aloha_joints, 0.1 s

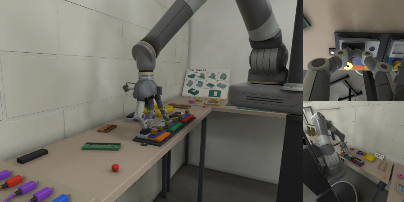R joints -85 41 -43 111 25 52 83, 388 382 861, 0 -2 -100, 21 -98 2, 0, tips 0 -12 176, 30 114 166, 0 7 178, -30 116 164. Torso joints 737. Base. Camera -129 963 1085, 64 -75 -17, -76 -65 1
[-1.475, 0.711, -0.759, 1.936, 0.433, 0.911, 1.455, 0.00, 0.000, -0.012, 0.176, 0.030, 0.114, 0.166, 0.000, 0.007, 0.178, -0.030, 0.116, 0.164, 0.737, 0.000, 0.000, 0.000]

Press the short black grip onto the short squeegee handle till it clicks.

[-1.462, 0.728, -0.744, 1.935, 0.452, 0.895, 1.448, 0.00, 0.000, -0.010, 0.175, 0.030, 0.116, 0.164, 0.000, 0.003, 0.176, -0.030, 0.116, 0.165, 0.737, 0.000, 0.000, 0.000]
